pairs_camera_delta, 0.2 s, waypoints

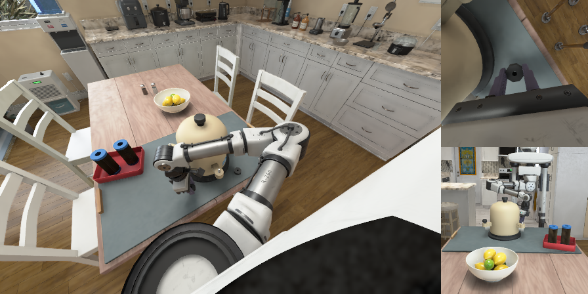R -123 172 624, 20 62 76, 11 76 -64, 33. Base. Head -27 49. Camera 651, 0 -66 -75

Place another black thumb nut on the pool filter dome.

position x=+0 y=-36 z=-41 rotation rx=+0.0 ry=+0.4 rz=+0.3 grip=-5 | base forward=+0 left=+0 turn_left=+0.0 | head pan=+0.1 tilt=+0.0
